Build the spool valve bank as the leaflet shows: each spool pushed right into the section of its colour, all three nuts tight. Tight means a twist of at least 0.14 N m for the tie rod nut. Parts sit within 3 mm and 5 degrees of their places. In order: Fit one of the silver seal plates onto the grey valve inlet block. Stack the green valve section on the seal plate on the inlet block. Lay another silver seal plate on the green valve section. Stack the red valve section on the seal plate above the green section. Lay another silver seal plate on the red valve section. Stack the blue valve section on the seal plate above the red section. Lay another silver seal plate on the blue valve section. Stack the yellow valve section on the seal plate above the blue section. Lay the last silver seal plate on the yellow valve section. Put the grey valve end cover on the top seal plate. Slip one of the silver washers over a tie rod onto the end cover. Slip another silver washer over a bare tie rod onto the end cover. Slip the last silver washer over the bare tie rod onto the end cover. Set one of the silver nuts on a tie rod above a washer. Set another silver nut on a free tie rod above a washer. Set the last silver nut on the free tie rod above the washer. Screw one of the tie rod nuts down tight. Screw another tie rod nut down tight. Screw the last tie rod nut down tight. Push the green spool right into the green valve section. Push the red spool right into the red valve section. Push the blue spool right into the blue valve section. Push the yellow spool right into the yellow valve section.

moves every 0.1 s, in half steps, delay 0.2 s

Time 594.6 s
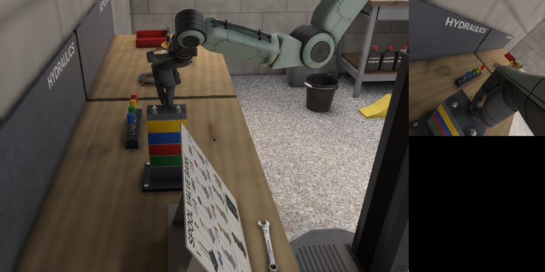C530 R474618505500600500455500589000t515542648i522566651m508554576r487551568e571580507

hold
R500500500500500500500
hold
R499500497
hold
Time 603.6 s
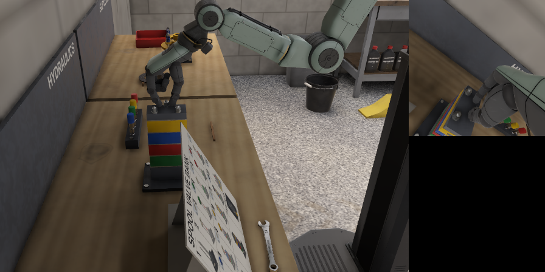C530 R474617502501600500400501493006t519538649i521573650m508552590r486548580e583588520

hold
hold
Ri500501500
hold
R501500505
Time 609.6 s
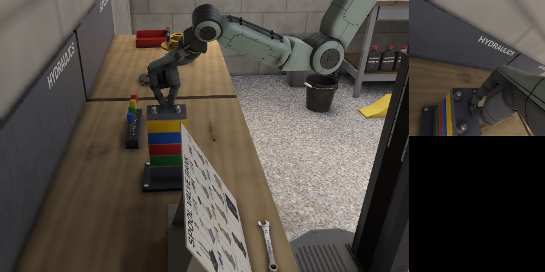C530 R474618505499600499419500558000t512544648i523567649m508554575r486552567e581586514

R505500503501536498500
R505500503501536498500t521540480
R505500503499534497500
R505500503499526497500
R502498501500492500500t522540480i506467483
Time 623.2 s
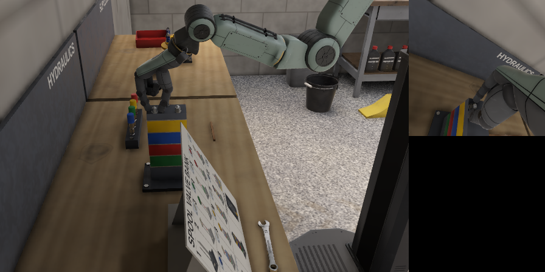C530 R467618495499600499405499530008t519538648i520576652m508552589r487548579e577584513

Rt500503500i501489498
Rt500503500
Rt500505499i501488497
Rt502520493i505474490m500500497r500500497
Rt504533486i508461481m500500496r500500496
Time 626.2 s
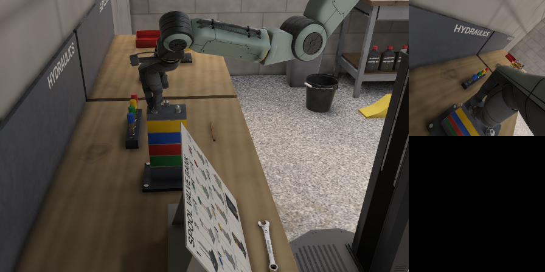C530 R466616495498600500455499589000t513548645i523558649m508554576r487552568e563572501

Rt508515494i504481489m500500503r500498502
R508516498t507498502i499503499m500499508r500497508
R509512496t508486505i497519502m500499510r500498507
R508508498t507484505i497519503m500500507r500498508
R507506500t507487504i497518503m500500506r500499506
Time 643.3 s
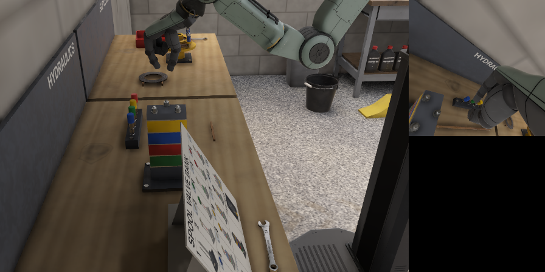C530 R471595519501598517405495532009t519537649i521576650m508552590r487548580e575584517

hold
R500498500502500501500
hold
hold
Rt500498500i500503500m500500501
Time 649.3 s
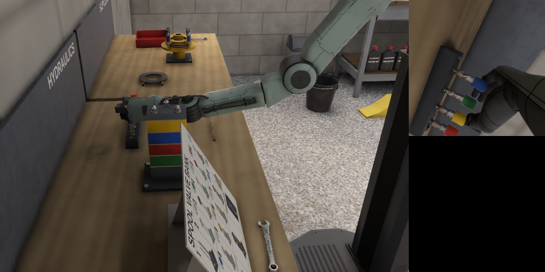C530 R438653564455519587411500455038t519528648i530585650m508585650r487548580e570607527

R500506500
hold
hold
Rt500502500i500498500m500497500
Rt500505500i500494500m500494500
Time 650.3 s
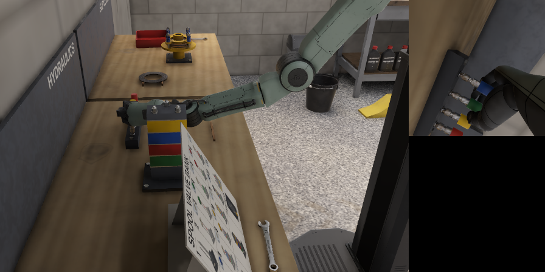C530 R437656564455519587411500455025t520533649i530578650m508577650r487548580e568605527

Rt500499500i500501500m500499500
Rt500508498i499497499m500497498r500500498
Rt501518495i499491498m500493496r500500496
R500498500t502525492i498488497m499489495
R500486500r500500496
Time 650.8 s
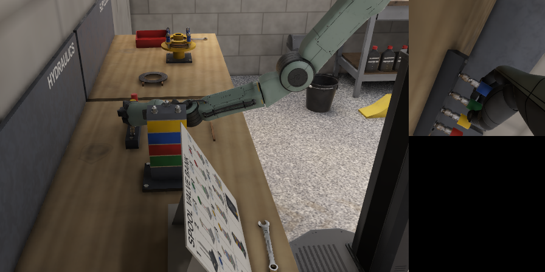C530 R437656564455519587411500455020t520535648i530575649m508573649r487549579e568605527

R500472500t502524492i498488496m499488495r500500497
R500452500r500500497
R500440500r500500497
R500442500r500501497
R500452500
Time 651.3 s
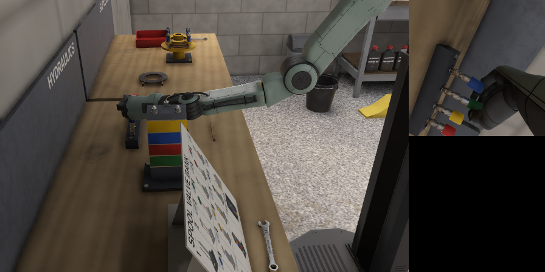C530 R437649564455519587411500455018t519537648i530574650m508573649r487549573e571607527

R500472500r500501497
hold
hold
Rr500501498
hold
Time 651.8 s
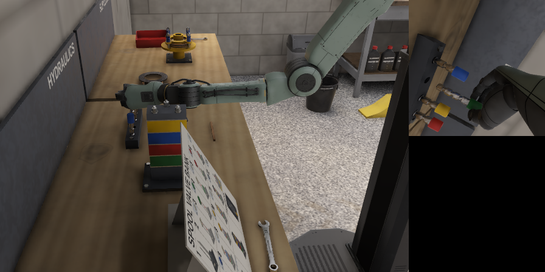C530 R437641564455519587411500454018t520537648i530574650m508573649r487550569e574609527

hold
hold
hold
R526500499
R556502496498502499500
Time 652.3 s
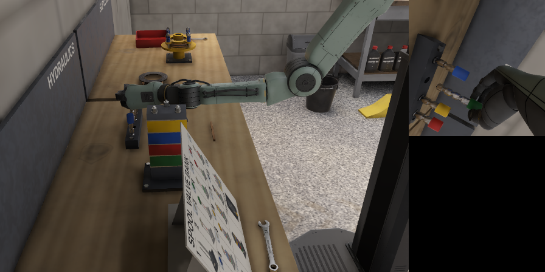C530 R437641564455519587411500455018t520537648i530574650m508573649r487551567e574609527

R583504486493512496500
R595502477486522492500
R592506471478532490500
R580508466471540490500
R575508463466546491500
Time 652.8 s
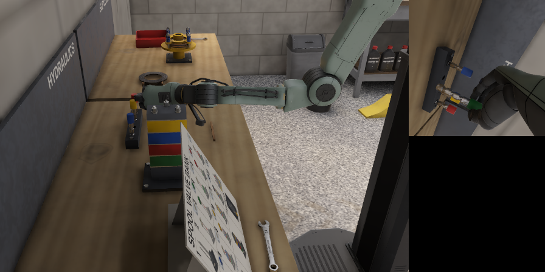C530 R457642561466529590406501465018t520537648i530574650m508573649r487551567e588616525

R575508460462550494500
R574508458463550496500
R570508456463550499500
R566508455461552503500
R561510452460552504500
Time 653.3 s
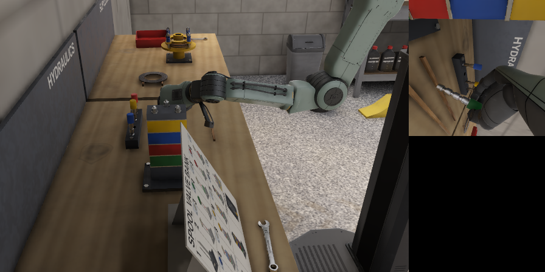C530 R480647550506559580400501506018t520537648i530574650m508573649r487551567e591617520

R558510453461552507500
R556512452463552508500
R554512453462550510500
R552512452462550513500
R549514452464552514500
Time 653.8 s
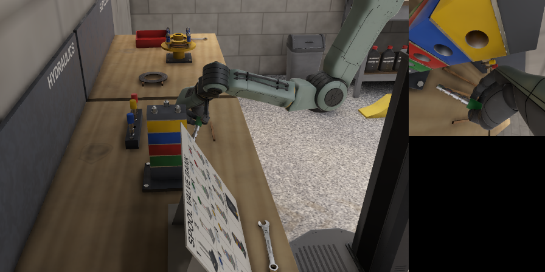C530 R498651536531584544413506550018t520537648i530574650m508573649r487551567e590616518

R546514450466552515500
R543514451466550517500
R541514450467550520500
R540516452469552521500
R537516452470552524500
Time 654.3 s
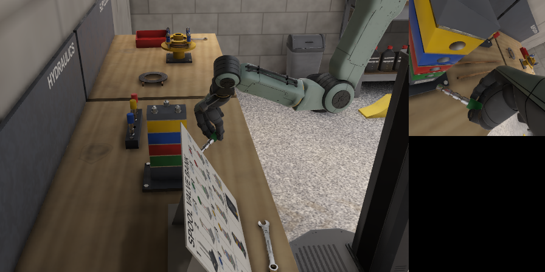C530 R511656520526596499443517580018t520537648i530574650m508573649r487551567e596618519

R533514457473550526500
R529514459476550525500
R524512468481546524500
R516508477486536520500
R499504486491524515500
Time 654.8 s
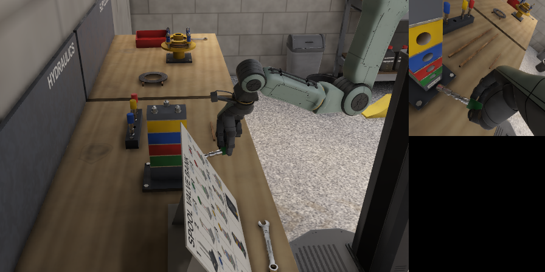C530 R519660506495595468480530593018t520537648i530574650m508573649r487551567e610622521

R482502494495514509500
R482500499
R491498499500502500500
R500498500
hold
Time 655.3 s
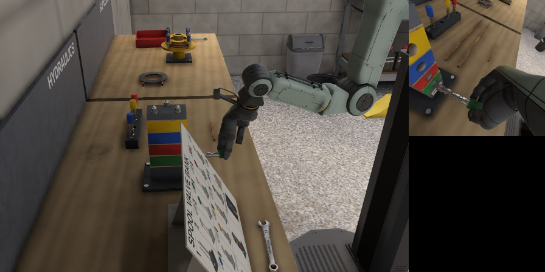C530 R517661503480592465492534594018t520537648i530574650m508573649r487551567e613622522

hold
hold
R496500502501500503500
R492500502500500504500
R490500501
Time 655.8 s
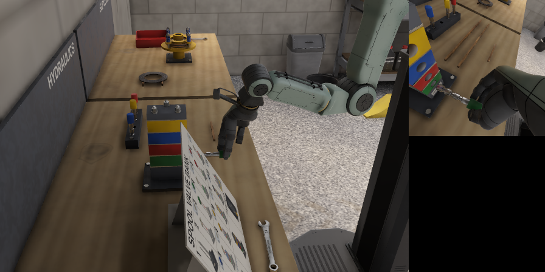C530 R517661504480592465492534594018t520537648i530574650m508573649r487551567e613622522

R490498501499500502500
R491498499
R491500499
R491500499
R491498499t502523493i499487496r500501500
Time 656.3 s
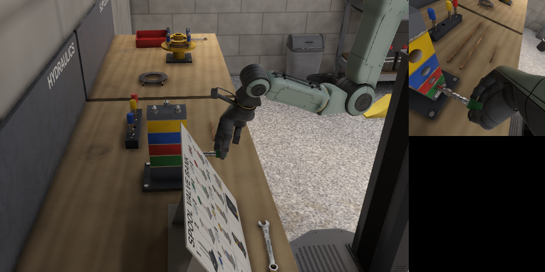C530 R514661504478591465492534594018t520537648i530574650m508573649r487551567e612622522

R491498499
R490500501
hold
hold
hold
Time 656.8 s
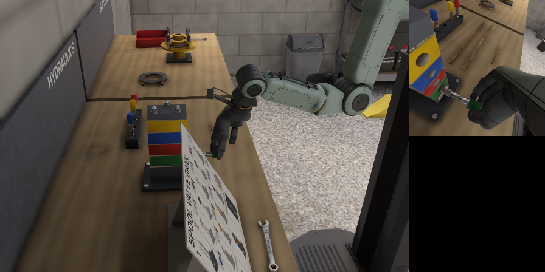C530 R512661504478591465492534594018t520537648i531574650m508573649r487552567e610622521

hold
R487498499
R472498497
R458498496
R451500497
R446498496
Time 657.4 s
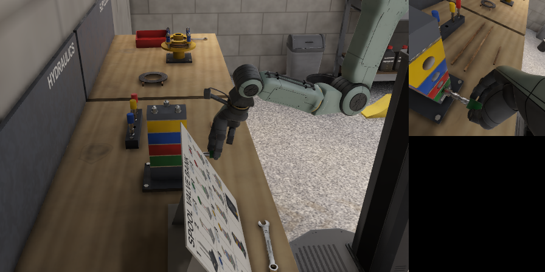C530 R509661503478591465492534594018t520537648i531574650m508573649r487552567e607621520

R451498497
R460498497
R472498497
R482498499
R488498500
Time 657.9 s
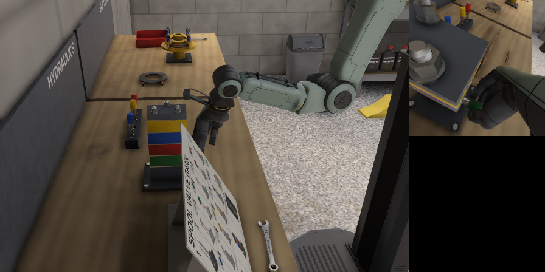C530 R495661502478591465492534594018t520537648i531574650m508573649r487552567e595618517

R494498499
R494498499
hold
hold
R500500500500500500500
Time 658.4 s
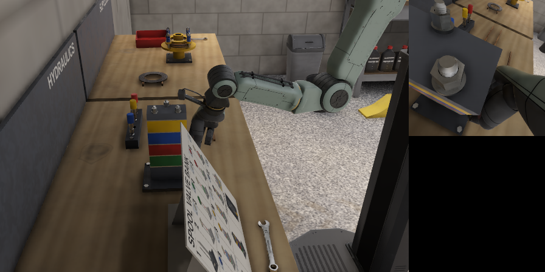C530 R493661502478591465492534594017t519536648i531573650m508572649r487552567e593617517

hold
hold
hold
Rt503524492i498488495
hold
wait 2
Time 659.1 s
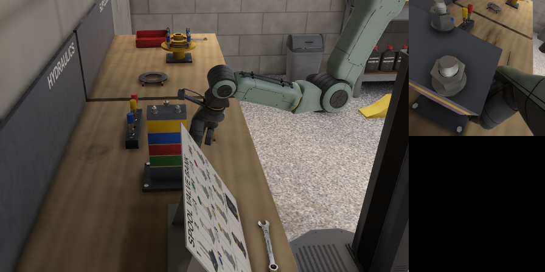C530 R493661502479591465493534594017t520536648i531573650m508572649r487552567e593617517

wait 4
R500500500t503519495i498490497m500491497
Rt501507498i499496499m500497499
Rt500499500i500501500m499500500
Rm500501500
Ri500501500
Rt500499500m500501500
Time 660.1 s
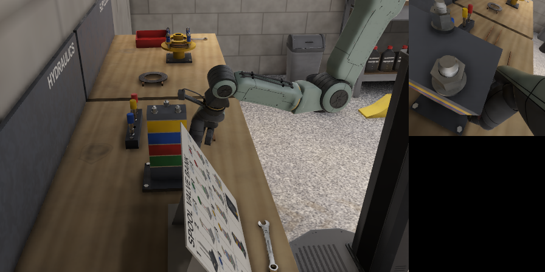C530 R493661502479591465492534594020t520535649i530575650m508574650r487552567e593617517

Rt500498500i500503500m500502500
Rt500495500i501506500m500507500r500499503
Rt500496500i501507500r500497507
Rt500498500i500507500r500497508
R502500501i500506501r500498507
R515500502r500500505
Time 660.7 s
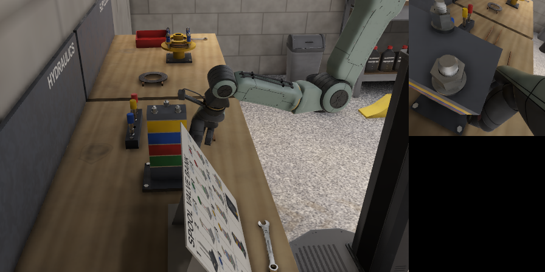C530 R493661502479591465492534594029t519531649i531579649m508579650r487551569e593617517

R531500502499498502500i500501500r500500504
R540498503i500497500
R544498500
R531494486
R514490469i500499500
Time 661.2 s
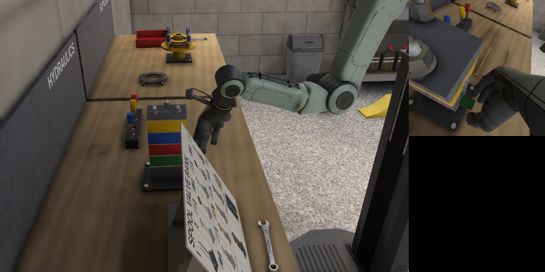C530 R499661503478591464491534593034t519530649i531584650m508581650r487548579e599619518

R498490468
R489494479
R486498492
R487498499
R491498499
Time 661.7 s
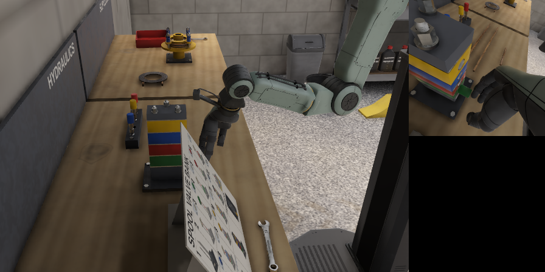C530 R502659497478591465491534594033t519530649i531582650m508581650r487548580e600619517

hold
hold
R510484506
R524472514i502500500
R531474523499490497500i501500500
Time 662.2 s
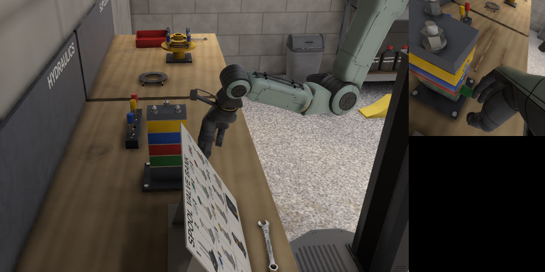C530 R501659497479591465492534594032t519530649i530581650m508581650r487548580e598619516

R527480525500482496500
R516490516499488497500i499500500
hold
hold
hold
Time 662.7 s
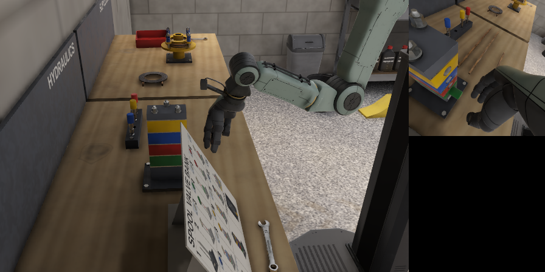C530 R507653501483591463485535593033t519530649i531581650m508581650r487548580e603620519

hold
B500500497
B500500492
B500500485
B500500479
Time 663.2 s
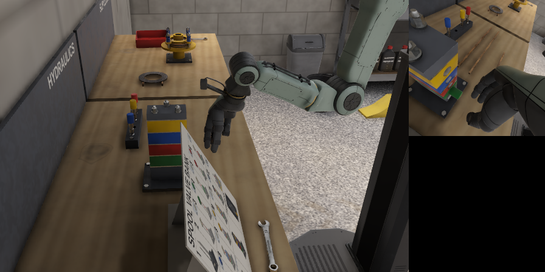C530 R507653502483591463485535592033t519530649i530582650m508581650r487548580e603620519

B500500474
B500500469
B500500464
R499500502 B500500459
B500500454
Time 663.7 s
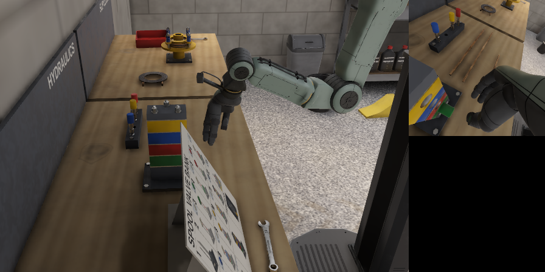C530 R506653514480591464493535593033t519530649i530582650m508581650r487548580e603620523

B500500450
B500500446
B500500443
B500500440
B500500437
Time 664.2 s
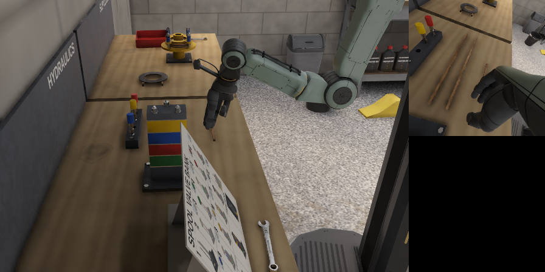C530 R505653539473591468510535593033t519530649i530582650m508581650r487548580e602620531

R502498502 B500500435
B500500433
B500500433
B500500432
B500500432
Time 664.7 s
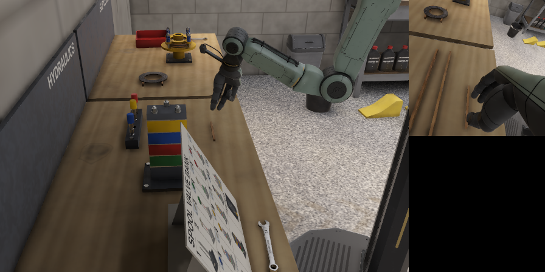C530 R512653574467591476532535588033t519530649i530582650m508581650r487548580e604620541

B500500432
B500500433
B500500435
B500500437
B500500439
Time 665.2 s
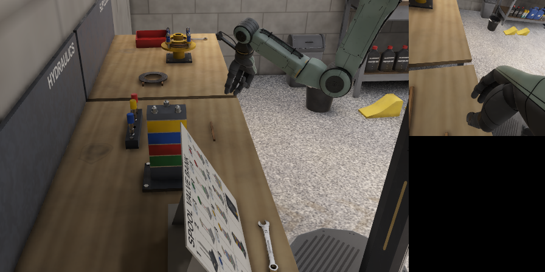C530 R529653607461591485554535576033t519530649i530582650m508581650r487548580e609620552

B500500442
B500500445
R499500498 B500500448
B500500453
B500500458
